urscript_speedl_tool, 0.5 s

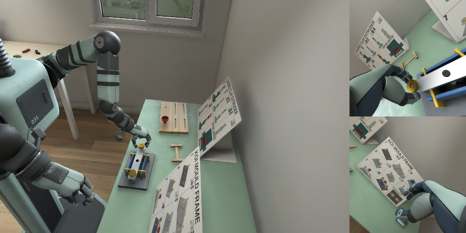R -205 464 283, 1 100 0, 99 -1 -11, 34, tips 12 16 104, 20 63 105, 5 63 105, -8 34 55. L -117 706 707, 0 100 0, -96 -1 -27, 34, tips 13 -16 105, 20 -63 106, 5 -62 105, -8 -34 55. Base. Camera 792, 3 60 80, 100 -6 0

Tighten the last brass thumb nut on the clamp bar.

speedl(in_tool([0.001, 0.000, 0.000, 0.00, 0.00, 0.00]), a=5) # right
rq_move(146) # right
set_thumb([0.000, 0.000, 0.000]) # right
set_index([0.000, 0.000, 0.000]) # right
set_middle([0.000, 0.000, 0.000]) # right
set_ring([0.000, 0.000, 0.000]) # right
speedl(in_tool([0.000, 0.000, 0.000, 0.02, 0.01, -2.04]), a=5) # left
rq_move(146) # left
set_thumb([0.000, 0.000, 0.000]) # left
set_index([0.000, 0.000, 0.000]) # left
set_middle([0.000, 0.000, 0.000]) # left
set_ring([0.000, 0.000, 0.000]) # left
set_base([0.000, 0.000, 0.000])
